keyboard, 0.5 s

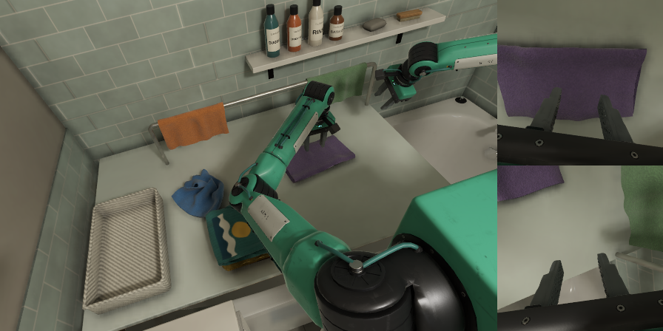R 382 639 826, -22 89 39, -21 -43 88, 44. L 139 722 717, -1 100 0, -97 -1 -25, 47. Base. Camera 820, -10 74 67, 99 13 0

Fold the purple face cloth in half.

R> d2 r3 w4 k1 L> d2 w3 k1 q2
